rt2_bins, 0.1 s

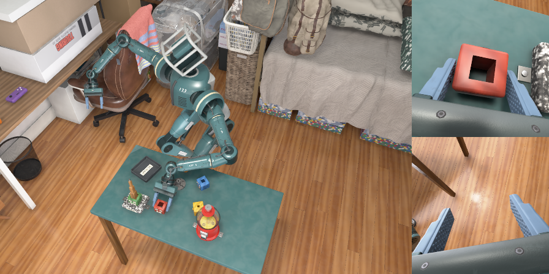R 514 -403 27, 36 56 -74, 84 -54 0, 78. L 546 472 22, 59 37 -72, 53 -85 0, 66. Base. Camera 875 1293 1553, -39 -53 -76, -81 59 0

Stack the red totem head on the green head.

0 128 128 128 128 128 128 75 128 128 128 128 128 128 103 128 128 128
